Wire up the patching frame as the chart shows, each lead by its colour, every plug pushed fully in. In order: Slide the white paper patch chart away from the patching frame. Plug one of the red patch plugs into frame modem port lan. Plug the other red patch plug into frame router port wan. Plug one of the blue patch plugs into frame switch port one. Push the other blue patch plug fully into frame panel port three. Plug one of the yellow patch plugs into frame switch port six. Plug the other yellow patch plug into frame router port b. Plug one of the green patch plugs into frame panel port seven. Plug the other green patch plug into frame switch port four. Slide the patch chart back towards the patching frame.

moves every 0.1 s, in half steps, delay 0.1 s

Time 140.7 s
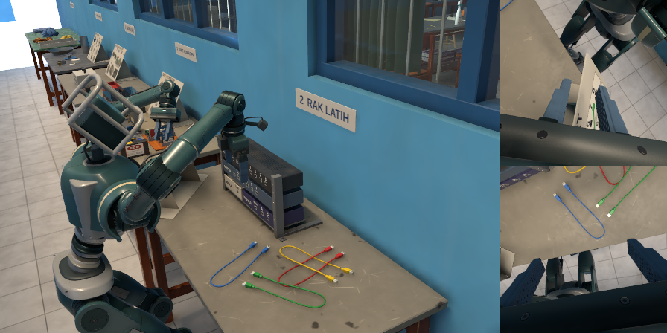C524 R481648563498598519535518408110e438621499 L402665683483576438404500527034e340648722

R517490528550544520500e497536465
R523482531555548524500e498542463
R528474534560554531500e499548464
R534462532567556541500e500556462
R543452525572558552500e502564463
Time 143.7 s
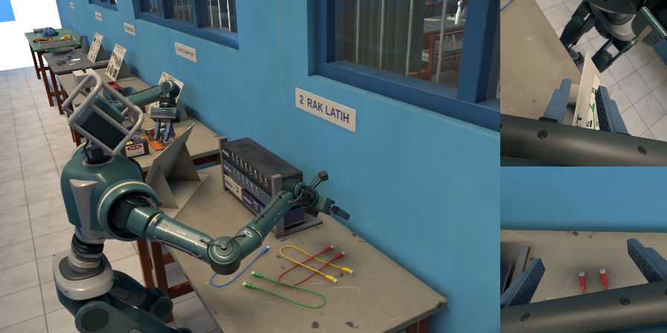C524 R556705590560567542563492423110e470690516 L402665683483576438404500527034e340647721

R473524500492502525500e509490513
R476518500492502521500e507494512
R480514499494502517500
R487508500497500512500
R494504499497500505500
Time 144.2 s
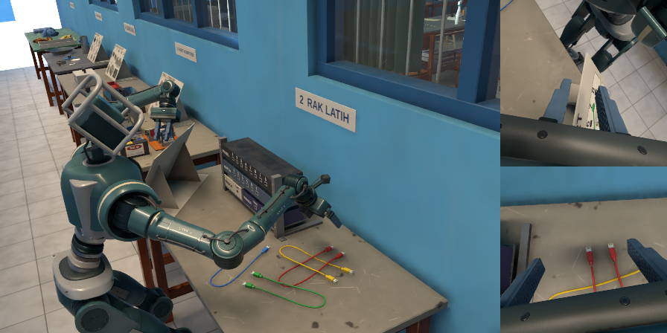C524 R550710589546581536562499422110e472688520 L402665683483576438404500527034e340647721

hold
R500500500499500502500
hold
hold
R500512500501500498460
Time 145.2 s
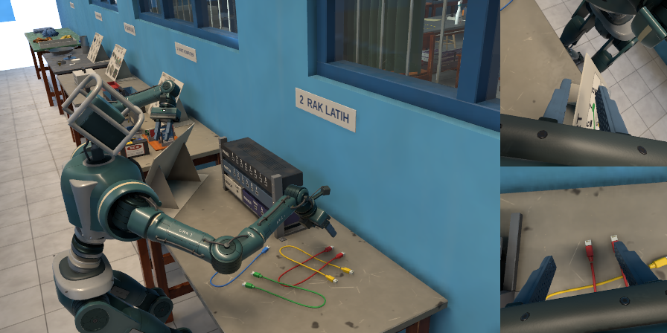C524 R549722589545582536563500422073e471692519 L402665683483576438404500527034e340647721

R500550500500500500460
R500532500
R500514500
hold
hold
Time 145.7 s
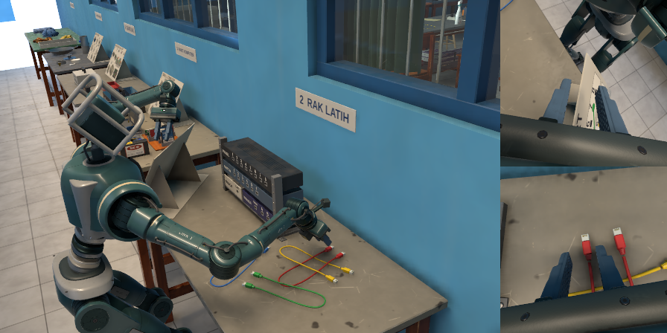C524 R549732589545582536563500422029e470696519 L402665683483576438404500527034e340647721

hold
R507516503500504500500
R513532504500508500500
R513536506
R507526503
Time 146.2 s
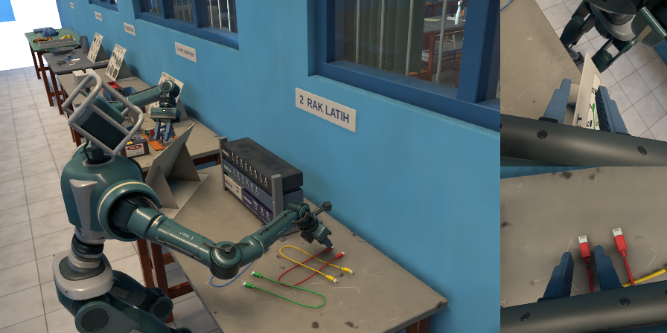C524 R551736590546582534560500420029e470697521 L402665683483576438404500527034e340647721

R502514501
hold
R500500500
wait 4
R498498499
R496500498
R498504499
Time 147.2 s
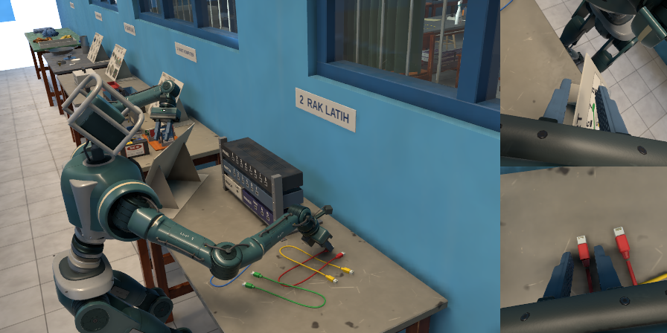C524 R552739590546582534560500420029e470698522 L402665683483576438404500527034e340647721

R502508501
R502512501
R502512501
R500510500
R500510500
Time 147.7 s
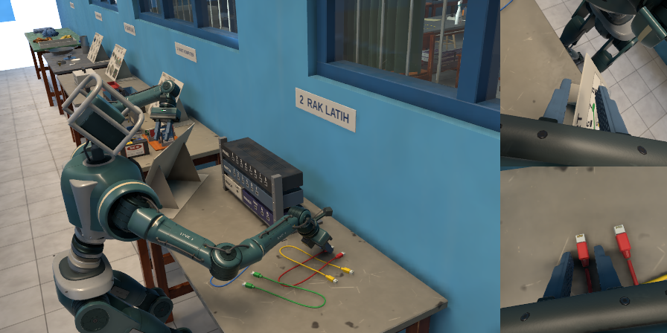C524 R552741590546582534560500420029e469699522 L402665683483576438404500527034e340647721

R500510500
R500512500
R500516500
R500502500
hold
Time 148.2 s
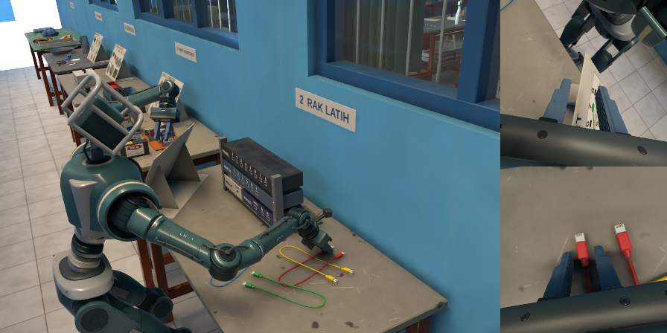C524 R552741590547581535560499420029e469700522 L401665683483576438404500527034e340647721

hold
hold
hold
hold
R505502504
R510504507501502503471
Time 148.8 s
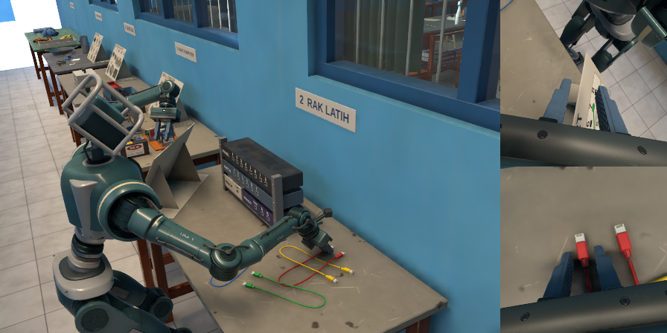C524 R552741590546582534560500420029e469700522 L402665683483576438404500527034e340647721

hold
hold
hold
hold
hold
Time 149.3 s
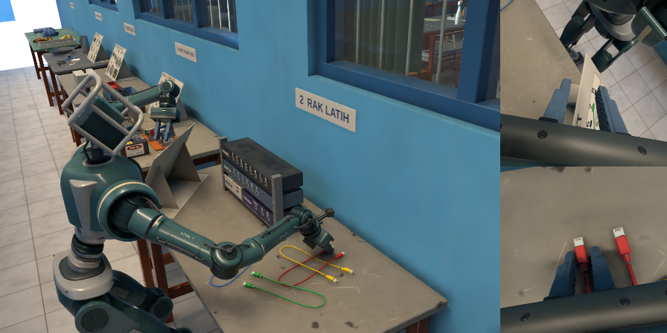C524 R553741590546582534559500419016e470700524 L402665683483576438404500527034e340647721

hold
hold
hold
hold
R501494503500500500500
R501482503
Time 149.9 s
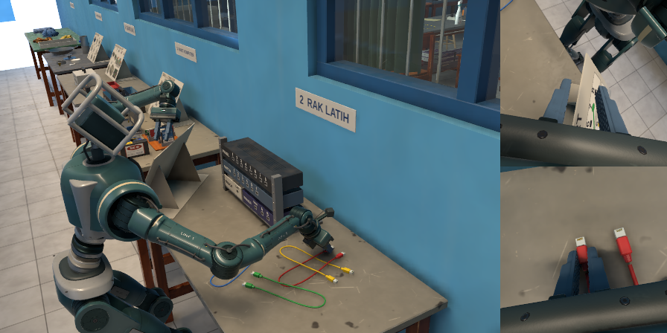C524 R553741591546582534559500419012e470700524 L402665683483576438404500527034e340647721

R502456501502500496500
R500434500504500495500
R502412501506500492500
R502398501508500488500
R502388501509500486500
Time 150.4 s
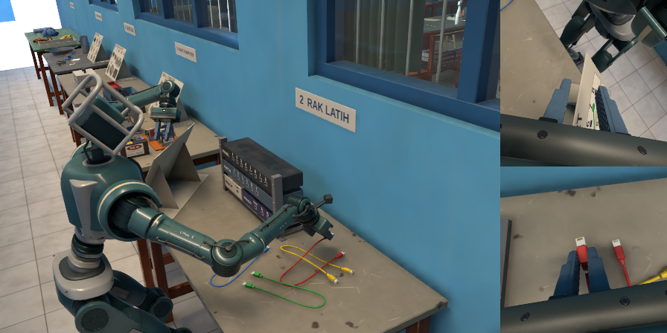C524 R553725592550578537559500419012e471696522 L402665683483576438404500527034e340647721

R499386502511500487500
R501382503511500487500
R499384502511500487500e508462493
R498386504509500486500
R497384501509500486500
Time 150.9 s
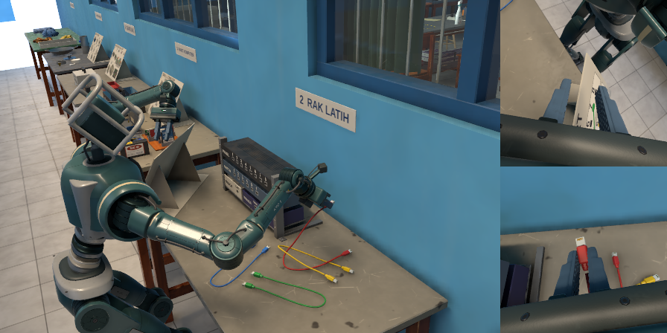C524 R553695592559568543559500419012e472688519 L402665683483576438404500527034e340647721

R496382503511500487500
R496384503510500489500
R496384503508500488500
R497382501509500486500
R497384501507500490500
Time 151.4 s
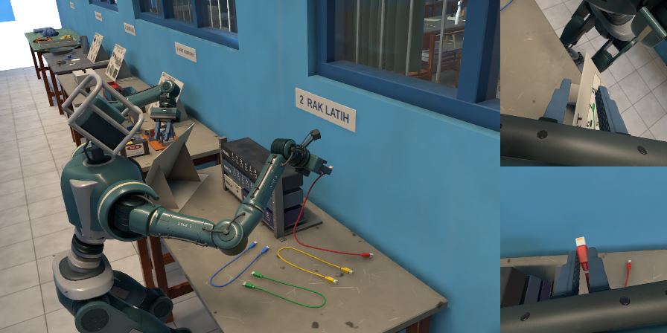C524 R552664592566557548559500419012e475679521 L402665683483576438404500527034e340647721

R499386502505500494500
R499390502
R499396502
R500408500
R500428500e498444528
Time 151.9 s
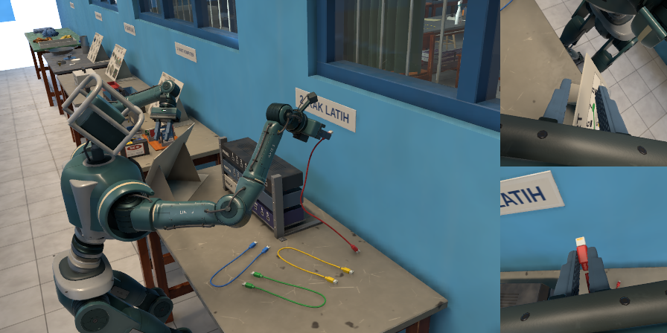C524 R551634593568553551559501420012e478664531 L402665683483576438404500527034e340647721

R500450500e495460515
R500468500
R500486500
hold
hold
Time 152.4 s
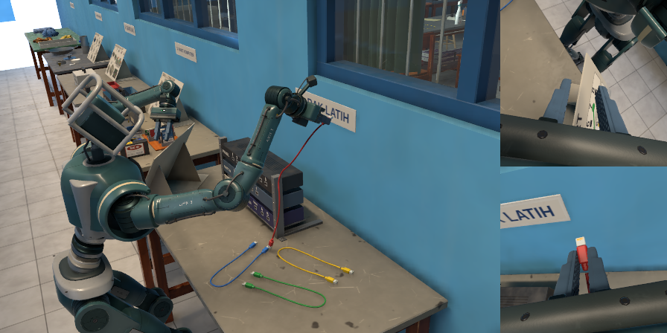C524 R551624593568553550559500419012e477654536 L402665683483576438404500527034e340647721

hold
hold
hold
hold
hold
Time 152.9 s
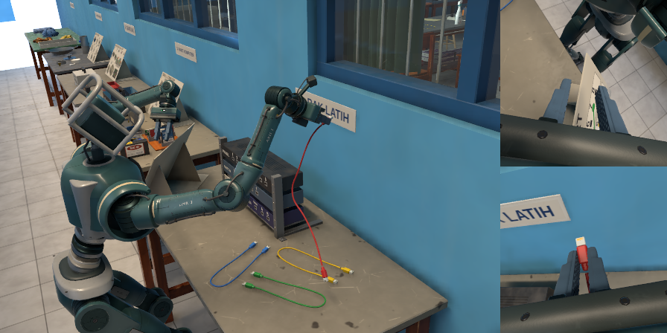C524 R551624593568553550559500419012e477655536 L402665683483576438404500527034e340647721

hold
hold
hold
hold
hold
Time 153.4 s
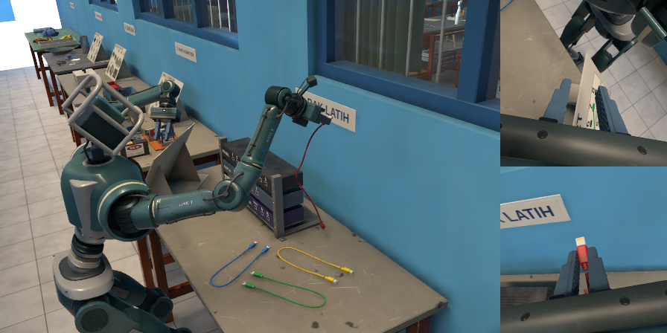C524 R551624593568553550559500419012e477655536 L402665683483576438404500527034e340647721

hold
hold
hold
hold
hold
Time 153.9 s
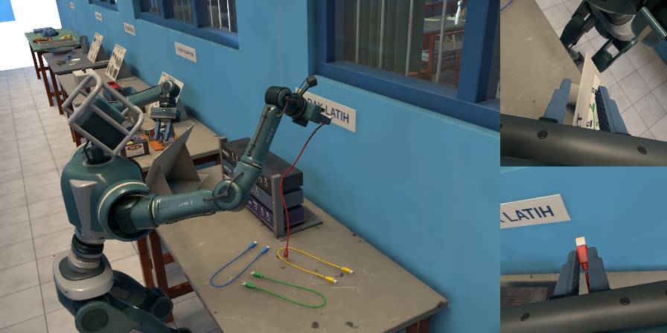C524 R551624593568553550559500419012e477655536 L402665683483576438404500527034e340647721

hold
hold
hold
hold
hold
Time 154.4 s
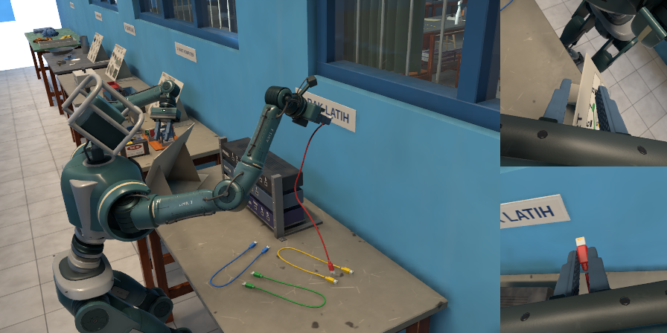C524 R551624593568553550559500419012e477655536 L402665683483576438404500527034e340647721

hold
hold
hold
hold
hold
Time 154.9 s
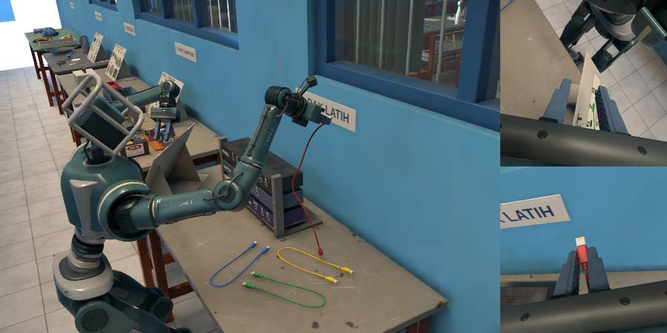C524 R551624593568553550559500419012e477655536 L402665683483576438404500527034e340647721

hold
hold
hold
hold
hold
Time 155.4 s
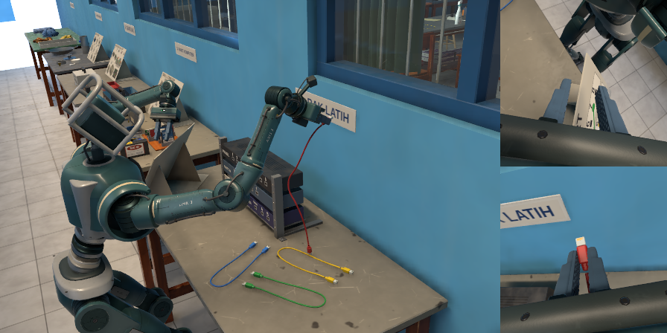C524 R551624593568553550559500419012e477655536 L402665683483576438404500527034e340647721

hold
hold
hold
R498494499
R496486498
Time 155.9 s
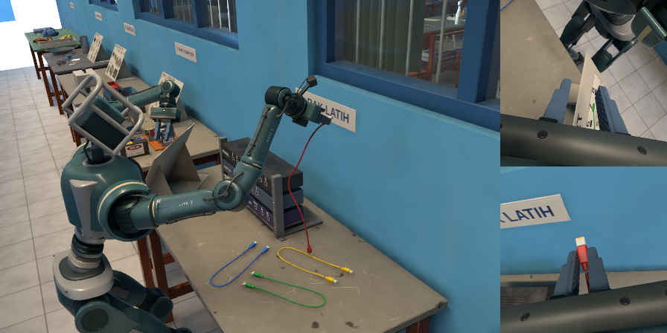C524 R551624593568553550559500419012e477655536 L402665683483576438404500527034e340647721

R491474500
R484464501
R469456501
R452452499
R428456501
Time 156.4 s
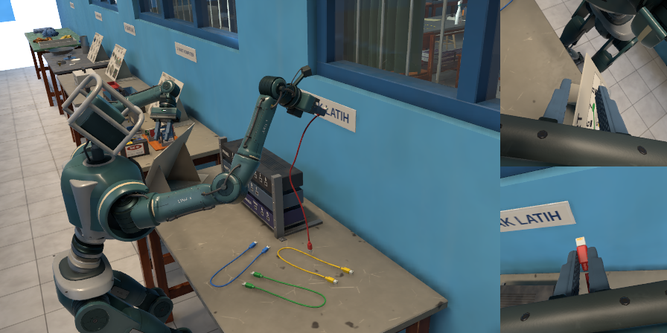C524 R546616592568553550559500419012e476650538 L402665683483576438404500527034e340647721

R409466505
R395480507
R387494510
R384504515e495498478
R382508519e486478464
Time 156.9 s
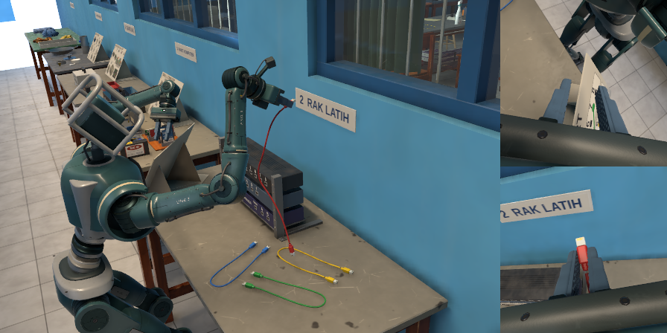C524 R520610595569552550559500419012e475648535 L402665683483576438404500527034e340647721

R384516524498500504500e480466459
R385524531497500505500e476458466
R391532539495500506500e476454482
R393538544494502508500e474448494
R401546550494504508500e473446505
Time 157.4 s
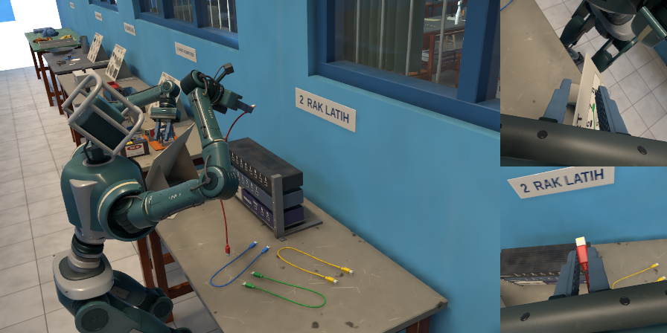C524 R490615603568555548558500418012e470640527 L402665683483576438404500527034e340647721

R411552557496504509500e482454524
R422562565496502509500e486460538
R436570569494502508500e490466548
R449576573494504508500e498478564
R459580576496502509500e505492573
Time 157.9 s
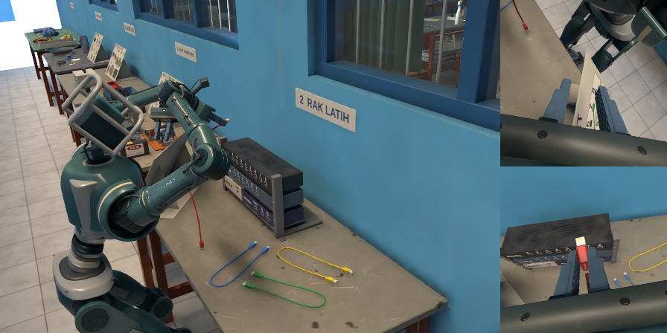C524 R469631620566562543555500416012e465628534 L402665683483576438404500527034e340647721

R467586577496502509500
R471588575497504507500
R472590573497504507500
R473592571496502509500
R475594570496502509500
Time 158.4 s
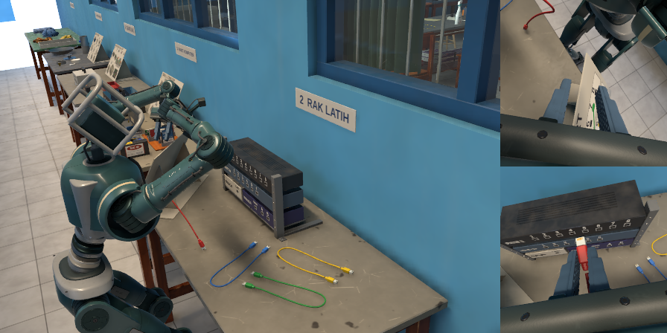C524 R461654640563568538551500414012e467628555 L402665683483576438404500527034e340647721

R479594567497504507500e494526577
R478596565497504507500e491530575
R479598563497502507500e491538574
R481600562496502509500e490546573
R482598560496504509500e488548567
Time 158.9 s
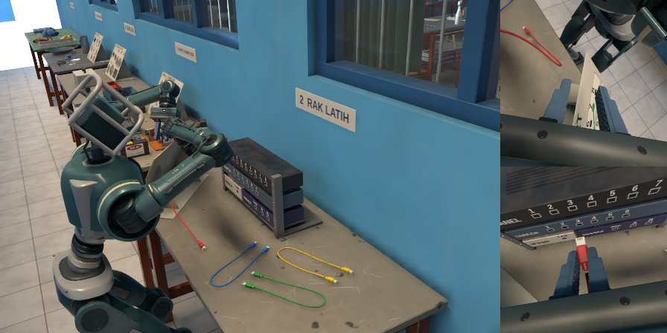C524 R455680658559574533548500413012e466637577 L402665683483576438404500527034e340647721

R484602557497504507500
R486604553497502507500e489570559
R490608548497502507500e488574552
R495610547497504507500e485570546
R506608543497502505500e485564537
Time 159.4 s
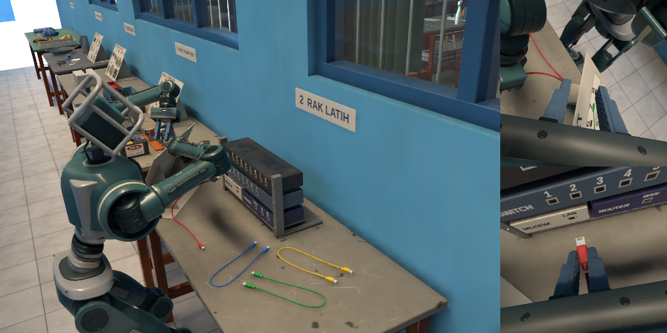C524 R452708673555579527545500411012e462653593 L402665683483576438404500527034e340647721

R519600540500500504500e486558529
R534576536501500503500
R542550533
R537528524
R526512515
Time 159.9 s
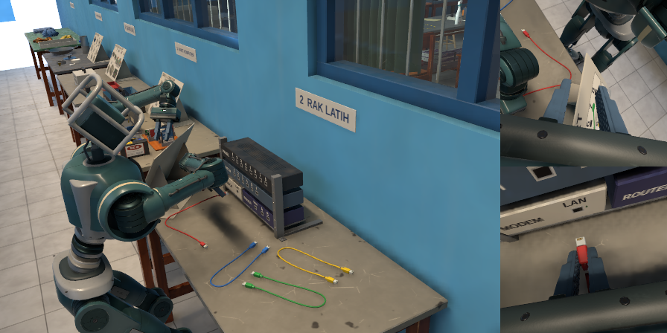C524 R459729683553581526544500410012e459667601 L402665683483576438404500527034e340647721

R518504509
R509500504
hold
R502498501
hold
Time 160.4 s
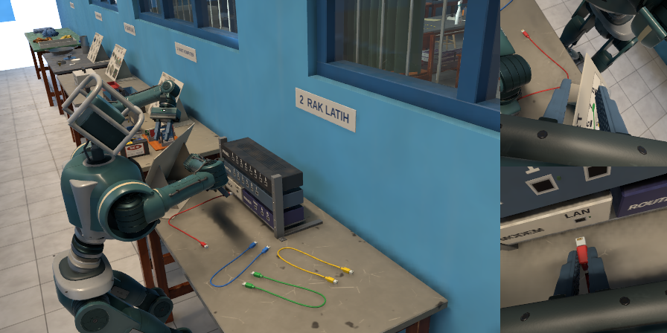C524 R462730684553581527544501410012e459668601 L402665683483576438404500527034e340647721

hold
hold
R503498499
R505496498
R507494499498500499500
R506494501
